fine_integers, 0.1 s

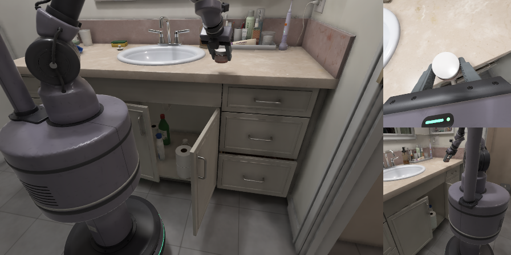R 511 -331 814, 64 -5 -77, -7 -100 1, 56. Camera -365 -531 1043, 78 31 -55, 35 -94 -3
51134,-33106,81441,29259,-1047,10535,5585

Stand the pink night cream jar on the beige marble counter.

56627,-33703,80919,29068,-1340,10673,4693
